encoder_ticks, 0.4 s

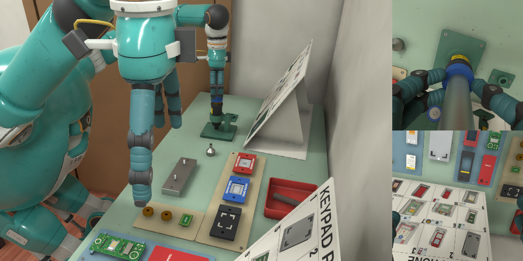R joints 165 35 98 54 52 111 30, 489 -490 357, 0 0 -100, 0 100 0, 126, tips 0 -75 146, 12 74 147, -12 74 147. L joints 132 69 -78 96 107 -96 -31, 541 173 149, 2 -2 -100, -2 100 -2, 26, tips 0 24 145, 12 -21 146, -12 -18 141. Torso joints 295. Base. Camera 563 -793 552, -8 87 -49, 100 9 -1
3927,2442,3164,2658,2635,3309,2385,126,0,-75,146,12,74,147,-12,74,147,3555,2829,1161,3135,3264,956,1693,26,0,24,145,12,-21,146,-12,-18,141,295,0,0,2048

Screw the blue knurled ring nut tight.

3925,2444,3166,2653,2637,3310,2390,126,0,-75,146,12,74,147,-12,74,147,3514,2819,1192,3132,3242,940,1150,11,0,17,144,12,-19,146,-12,-21,146,295,0,0,2048
